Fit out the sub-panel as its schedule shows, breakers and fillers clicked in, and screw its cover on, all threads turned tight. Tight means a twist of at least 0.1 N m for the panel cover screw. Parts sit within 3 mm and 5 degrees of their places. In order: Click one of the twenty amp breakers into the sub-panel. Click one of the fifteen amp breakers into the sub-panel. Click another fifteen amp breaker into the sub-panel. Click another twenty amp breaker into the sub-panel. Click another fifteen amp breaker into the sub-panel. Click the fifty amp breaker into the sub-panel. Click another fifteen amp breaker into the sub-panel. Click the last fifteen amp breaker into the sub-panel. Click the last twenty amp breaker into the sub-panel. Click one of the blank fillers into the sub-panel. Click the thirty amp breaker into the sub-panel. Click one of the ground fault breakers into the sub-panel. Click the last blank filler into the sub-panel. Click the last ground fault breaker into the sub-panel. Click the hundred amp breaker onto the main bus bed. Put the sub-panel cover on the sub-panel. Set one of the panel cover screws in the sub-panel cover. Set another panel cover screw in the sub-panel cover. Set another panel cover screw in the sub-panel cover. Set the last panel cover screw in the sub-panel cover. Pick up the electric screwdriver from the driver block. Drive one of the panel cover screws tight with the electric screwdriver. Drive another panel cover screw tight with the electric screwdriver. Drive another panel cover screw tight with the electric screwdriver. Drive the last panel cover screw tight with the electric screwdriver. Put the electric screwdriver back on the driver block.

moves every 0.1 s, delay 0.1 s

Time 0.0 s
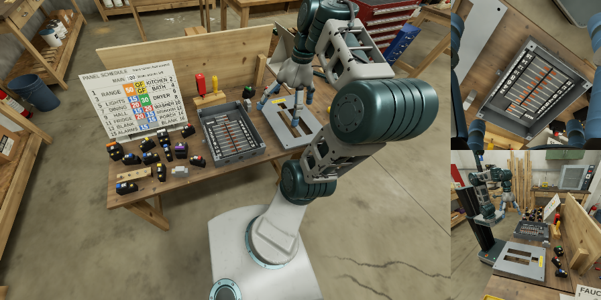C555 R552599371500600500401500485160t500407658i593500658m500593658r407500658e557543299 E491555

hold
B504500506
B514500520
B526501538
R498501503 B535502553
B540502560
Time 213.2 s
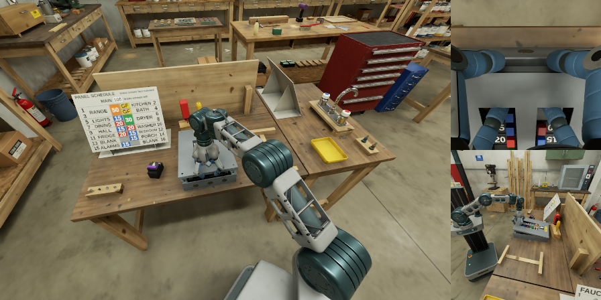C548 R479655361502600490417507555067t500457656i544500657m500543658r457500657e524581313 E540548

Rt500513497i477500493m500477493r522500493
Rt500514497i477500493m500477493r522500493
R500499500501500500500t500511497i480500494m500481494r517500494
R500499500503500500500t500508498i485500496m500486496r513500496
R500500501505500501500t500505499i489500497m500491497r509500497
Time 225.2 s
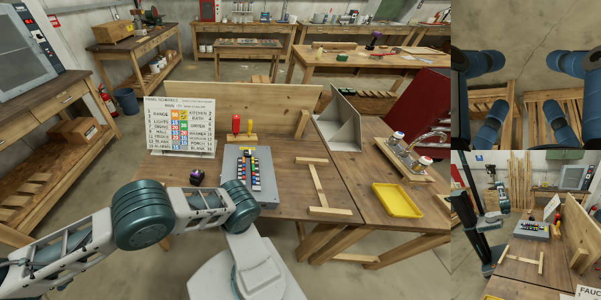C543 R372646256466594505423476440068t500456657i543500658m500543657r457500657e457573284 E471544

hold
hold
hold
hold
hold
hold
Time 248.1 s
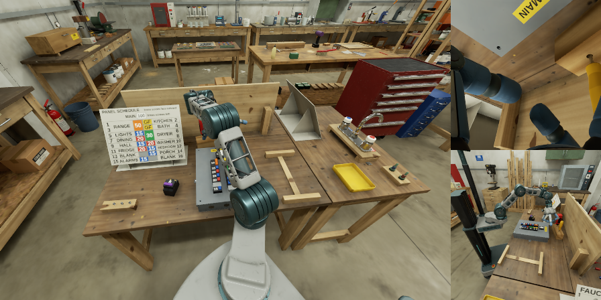C542 R498640440536590526484478596019t500481627i624500638m500519628r376500638e494570361 E462543

R448513464496488504500
R450513463496488504500
R449513463495488504500e494497483
R449512464495487504500e494498484
R449512464495487504500e490500487
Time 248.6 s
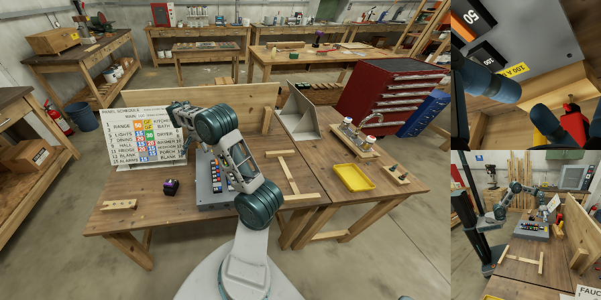C542 R469648419523594527463483591019t500481627i624500638m500519628r376500638e492565349 E462543

R449512464495488504500e489501488
R449512464495488504500
R449512465495487504500
R449512465495487503500
R449512464495488502500
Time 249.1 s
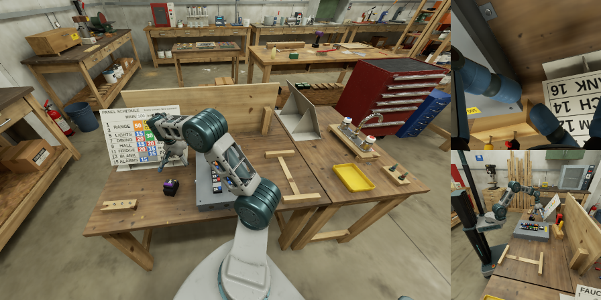C542 R441654400512597523443488582019t500481627i624500638m500519628r376500638e485566343 E462543

R449512464494488502500
R449512465494488503500
R450512465495488502500e475512493
R450511465495487502500e473515494
R449511464494487502500e471517495
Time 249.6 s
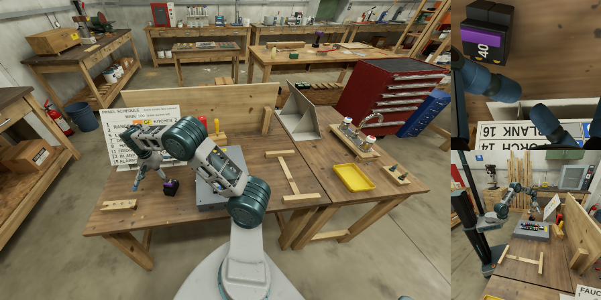C542 R414660381505599515427493568019t500481627i624500638m500519628r376500638e471570339 E462543

R449512465494488502500
R449513465495488501500
R449512465495488501500
R450512465494488501500
R452513467495488501500
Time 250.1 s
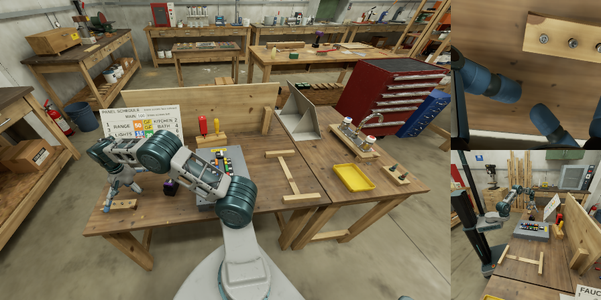C542 R387667362501600506414498551019t500481627i624500638m500519628r376500638e453579336 E462543

R456515470495489500500
R469520478497492500500
R484523489498496501500
R495515497
R499505500
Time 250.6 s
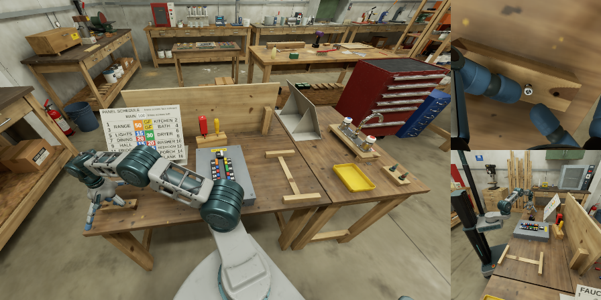C542 R371676351501600500407501538019t500481627i624500638m500519628r376500638e437590332 E462543

hold
hold
hold
hold
R500505500
R500509499501500500500e499508499
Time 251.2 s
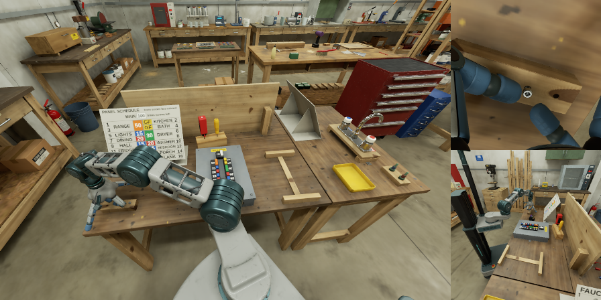C542 R371677351500600500408500538019t500481627i624500638m500519628r376500638e437590332 E462543

R499511499
R499509500
R500505500
hold
hold
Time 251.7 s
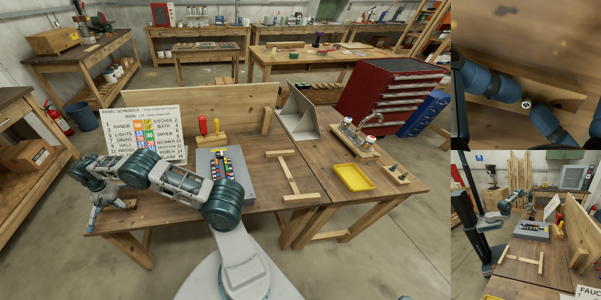C542 R370681350500600500408500538018t500481627i624500638m500519627r376500638e436593332 E462543

hold
Rt500505501m500495501
R500501500
Rt500505500m500495500
Rt500505500m500495500
Rt500501500m500499500
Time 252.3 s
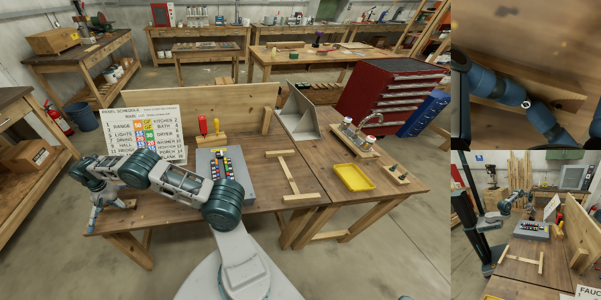C542 R370681350500600500408500538008t500487627i624500638m500514627r376500638e436593332 E462543

Rt500500499i498500502m500499499r501500501
Rt500501498i493500506m500497497r504500504
Rm500498498r507500506
Ri493500506m500497498r507500506
Ri493500505r507500505
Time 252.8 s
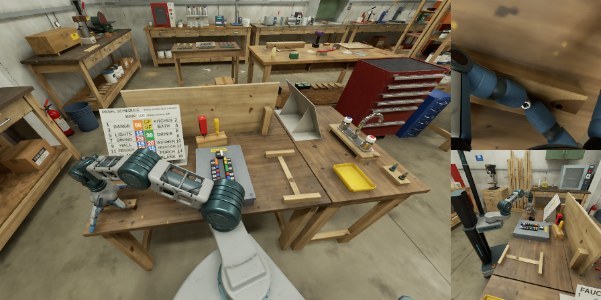C542 R370681350500600500408500538006t500487627i619500643m500513627r381500643e436593332 E462543

Ri493500505r506500505
Ri494500505r505500504
R500497500i493500505r506500504
R500492500i495500503r502500501
R501486501i499500500
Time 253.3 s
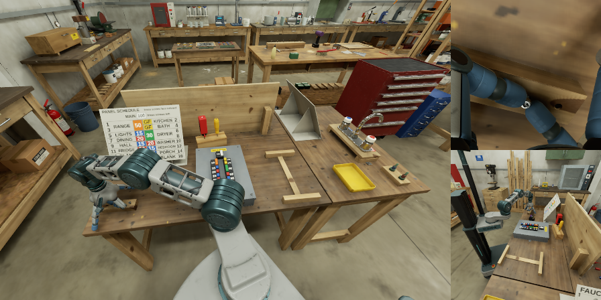C542 R371680350500600500408500538006t500487627i609500650m500513627r390500649e437593332 E462543

R503484502i499500500r503500501
R510484507500503500500i497500502r505500503
R522485515499507499500i495500503r506500504
R534484525499510499500r505500503
R543485531499513499500
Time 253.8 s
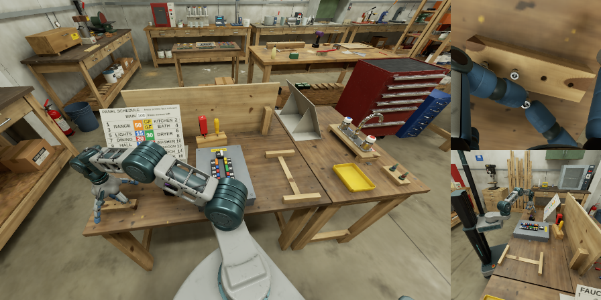C542 R377672355501600500410501544006t500487627i604500653m500513627r395500652e441587334 E462543

R548485533499514500500
R550486534499512500500e540483518
R550487534499510499500e539486516
R551489534499509499500e537486515
R550489533500507500500e538486512
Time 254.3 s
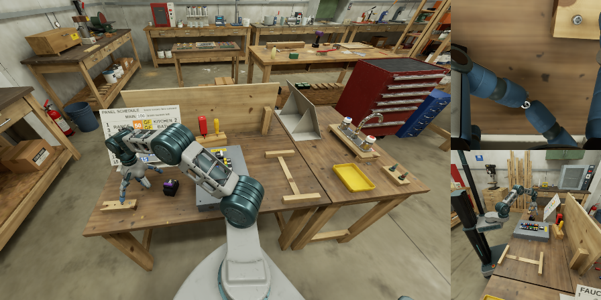C542 R402665372501600499422501562006t500487627i603500653m500513627r398500654e461577342 E462543

R551489534500505500500
R551489533501503500500
R550490533501502500500
R551491533502501500500
R551491534502500500500
